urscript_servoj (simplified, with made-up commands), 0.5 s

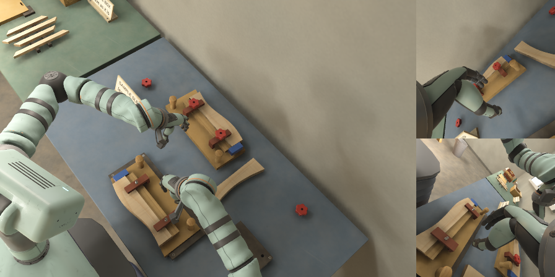R joints 68 42 -54 117 105 -78 14, 377 6 997, 0 1 -100, 1 100 1, 34, tips 13 16 105, 17 63 106, 3 62 105. L joints 66 56 -54 116 79 -102 101, 513 159 996, 0 0 -100, -100 -1 0, 58, tips 13 -4 104, 17 -75 105, 3 -75 105. Torso joints 268. Base. Camera 122 -372 2066, 37 36 -86, 76 -65 5
right: servoj([1.1817, 0.7415, -0.9483, 2.0380, 1.8347, -1.3626, 0.2518])
right: rq_move(146)
right: set_thumb([0.013, 0.016, 0.105])
right: set_index([0.017, 0.063, 0.106])
right: set_middle([0.003, 0.062, 0.105])
left: servoj([1.1526, 0.9856, -0.9414, 2.0232, 1.3802, -1.7824, 1.7678])
left: rq_move(71)
left: set_thumb([0.013, -0.004, 0.104])
left: set_index([0.017, -0.075, 0.105])
left: set_middle([0.003, -0.075, 0.105])
set_torso([0.268])
set_base([0.000, 0.000, 0.0000])

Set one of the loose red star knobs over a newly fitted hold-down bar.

right: servoj([1.3078, 0.8147, -1.0027, 2.1158, 1.8353, -1.2909, 0.3078])
left: servoj([1.2395, 1.0528, -0.9535, 2.1075, 1.4363, -1.8128, 1.8396])
set_torso([0.216])
set_base([0.000, 0.000, -0.0002])
